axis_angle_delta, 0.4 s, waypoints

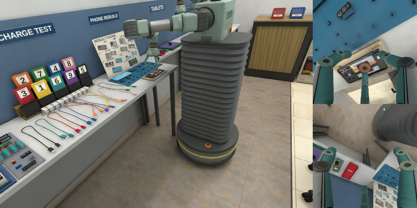R 380 -247 1082, 0 0 -100, 0 100 0, 142, tips 0 -82 147, 71 41 147, -71 41 147. L 401 182 851, 7 3 -100, -1 -100 -3, 74, tips 0 45 147, 39 -22 147, -39 -22 147. Base. Camera -328 1200 1310, 49 -68 -54, -84 -54 -8

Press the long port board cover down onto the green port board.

right position: 0.0 0.0 0.0
left position: 0.5 -0.9 -0.5; rotation: -0.18 -0.18 0.97 24.9; gripper: 7.4; thumb: 0.0 0.0 0.0; index: 0.0 0.0 0.0; middle: 0.0 0.0 0.0
